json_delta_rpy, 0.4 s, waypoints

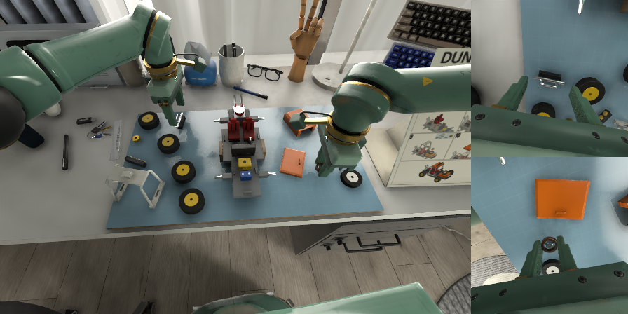R 424 -255 48, -1 -4 -100, 98 -20 0, 25. L 655 82 61, 0 0 -100, -97 26 0, 70. Base. Head -9 56. Camera 212 -12 457, 55 -9 -83, -16 -99 0

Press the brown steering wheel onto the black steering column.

{"right": {"position": {"x": 47.8, "y": 71.4, "z": 55.4}, "rotation": {"roll": -17.4, "pitch": 3.6, "yaw": -40.6}, "grip": 0.14}, "left": {"position": {"x": 0.2, "y": 0.5, "z": -0.1}}, "base": {"forward": 0.0, "left": 0.1, "turn_left": 0.0}}
